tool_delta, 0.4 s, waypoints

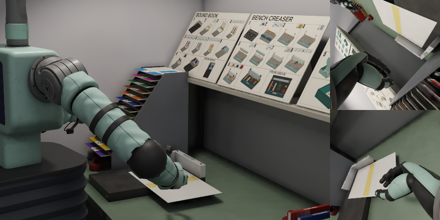R 14 549 1605, -48 19 86, 83 43 36, 16, tips 13 25 105, 18 54 106, 3 54 105. L -194 437 1925, 57 10 81, -80 -15 58, 12, tips 13 -27 105, 18 -52 105, 3 -52 105. Base. Camera 1507, 0 20 98, 100 0 0

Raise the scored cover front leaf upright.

R466527493485503570499t500500500i500500500m500500500 L552457499520498577499t500500500i500501500m500500500 B501500500
